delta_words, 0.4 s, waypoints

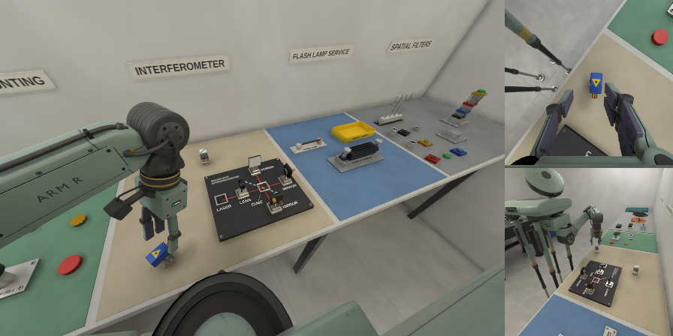R -197 370 158, -21 93 -30, -83 -1 55, 52. Base. Camera 493, 0 70 71, 100 0 0

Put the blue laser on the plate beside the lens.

R left 26 down 2 near 14 cw 5 B500500500
